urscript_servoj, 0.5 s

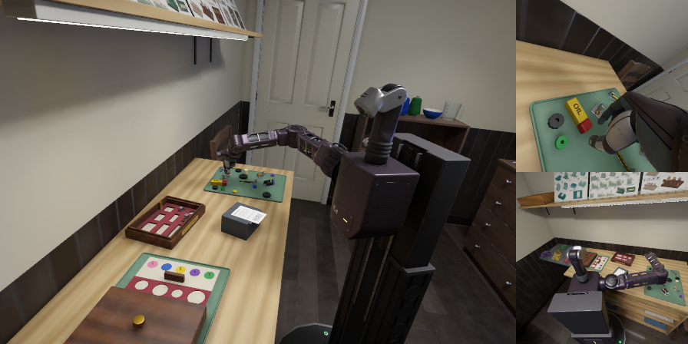R joints 109 89 -120 87 55 -76 87, 380 -601 79, -2 3 -100, 13 -99 -3, 12, tips 12 22 105, 13 57 106, 5 36 62, -8 34 56, -18 33 50. Torso joints 652. Base. Camera 583 670 669, -25 -88 -41, -97 23 8
servoj([1.9061, 1.5559, -2.0900, 1.5178, 0.9568, -1.3349, 1.5271])
rq_move(218)
set_thumb([0.012, 0.022, 0.105])
set_index([0.013, 0.057, 0.106])
set_middle([0.005, 0.036, 0.062])
set_ring([-0.008, 0.034, 0.056])
set_little([-0.018, 0.033, 0.050])
set_torso([0.652])
set_base([0.000, 0.000, 0.0000])

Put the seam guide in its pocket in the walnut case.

servoj([1.5839, 1.8141, -1.7674, 1.7053, 0.9007, -1.4356, 1.6816])
set_thumb([0.013, 0.023, 0.105])
set_ring([-0.008, 0.033, 0.056])
set_little([-0.017, 0.033, 0.049])
